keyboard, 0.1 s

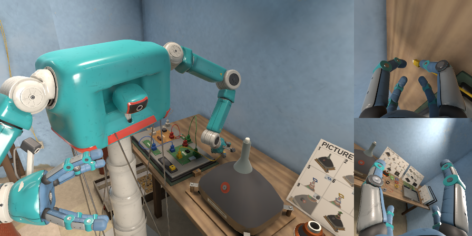R -133 298 304, 96 7 27, 27 -1 -96, 126, tips 0 -73 123, 72 0 123, 0 72 123, -72 0 123. L 244 756 1066, 42 70 57, 28 50 -82, 39, tips 0 26 123, 26 0 123, 0 -26 123, -25 0 123. Base. Camera 801, 0 47 88, 100 0 0

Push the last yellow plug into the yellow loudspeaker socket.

L> d1 f3 w6 i1 e1
